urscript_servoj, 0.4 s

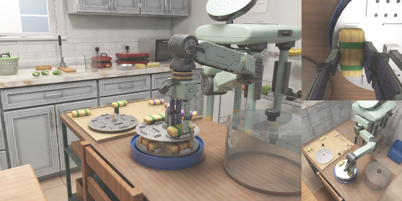R joints -71 110 81 69 74 105 -1, 717 329 123, 0 0 -100, -2 -100 0, 39. Torso joints 586. Base. Camera 1238 951 417, -53 -81 -26, -84 55 0
servoj([-1.2337, 1.9114, 1.4209, 1.2068, 1.2972, 1.8254, -0.0150])
rq_move(171)
set_torso([0.586])
set_base([0.000, 0.000, 0.0000])

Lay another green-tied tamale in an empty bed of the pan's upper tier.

servoj([-1.2351, 1.9055, 1.4236, 1.2145, 1.2994, 1.8187, -0.0185])
rq_move(139)
